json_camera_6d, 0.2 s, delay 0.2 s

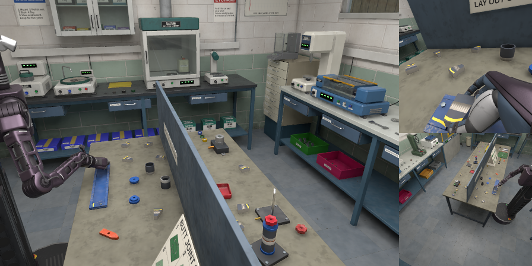R -542 174 1537, -23 35 91, 97 -3 26, 33, tips 11 6 105, 12 67 105, 5 38 53, -9 36 47, -19 35 42. Base. Camera 812, -1 -92 -40
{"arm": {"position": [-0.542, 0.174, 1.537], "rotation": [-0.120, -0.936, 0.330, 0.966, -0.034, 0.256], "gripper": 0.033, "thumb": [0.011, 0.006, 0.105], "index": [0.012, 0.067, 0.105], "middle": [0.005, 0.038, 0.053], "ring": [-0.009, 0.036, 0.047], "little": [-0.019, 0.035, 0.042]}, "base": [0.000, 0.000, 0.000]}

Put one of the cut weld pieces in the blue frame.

{"arm": {"position": [-0.543, 0.179, 1.539], "rotation": [-0.132, -0.933, 0.334, 0.965, -0.043, 0.260], "gripper": 0.018, "thumb": [0.014, 0.028, 0.102], "index": [0.014, 0.046, 0.101], "middle": [0.005, 0.038, 0.053], "ring": [-0.009, 0.036, 0.047], "little": [-0.018, 0.035, 0.042]}, "base": [0.000, 0.000, 0.000]}
